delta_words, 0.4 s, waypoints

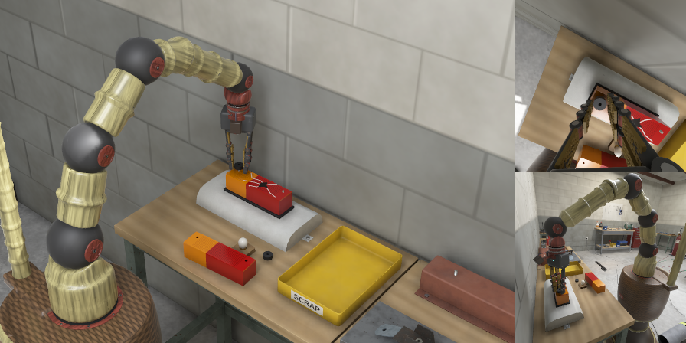R -55 1323 1929, 0 100 0, 99 0 -17, 30. Camera 1460, 0 57 82, 100 0 0

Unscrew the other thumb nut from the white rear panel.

R right 0 tipaway 0 close 30
